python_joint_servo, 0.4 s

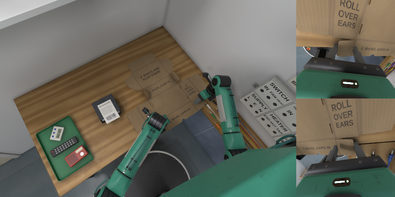R joints -4 7 21 96 20 -100 -26, 406 -393 875, -2 22 -97, 13 -97 -22, 55. L joints 11 3 -57 91 16 -82 66, 363 -102 874, 2 -22 -98, 14 -96 22, 51. Torso joints 904. Camera 241 116 1839, 29 -22 -93, -42 -90 8
right.servo_j([-0.069, 0.123, 0.372, 1.678, 0.347, -1.747, -0.461])
right.gripper.move(0.055)
left.servo_j([0.185, 0.059, -1.003, 1.590, 0.284, -1.437, 1.150])
left.gripper.move(0.051)
torso.move(0.904)

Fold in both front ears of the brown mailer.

right.servo_j([-0.059, 0.080, 0.399, 1.748, 0.411, -1.867, -0.447])
right.gripper.move(0.041)
left.servo_j([0.186, 0.033, -0.986, 1.630, 0.321, -1.402, 1.140])
left.gripper.move(0.042)
